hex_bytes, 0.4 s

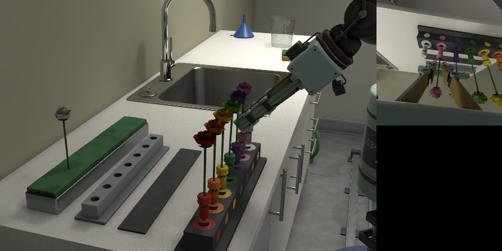R 135 410 1049, -67 71 23, -33 0 -94, 22. Base. Camera 562, 0 38 93, 100 0 0

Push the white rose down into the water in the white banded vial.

7F07FC641800800800DFF800800800
